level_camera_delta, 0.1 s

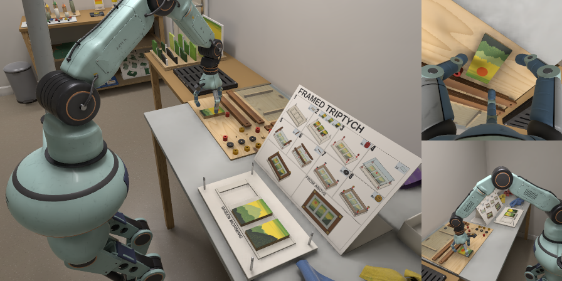R -3 629 1129, 0 100 0, -39 0 92, 95, tips 0 -56 147, 47 27 147, -48 28 146. Base. Camera 1478, 0 59 81, 100 1 0

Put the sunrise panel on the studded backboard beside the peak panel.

R500502500500500500501t500500500i500501500m500500500 B500500500
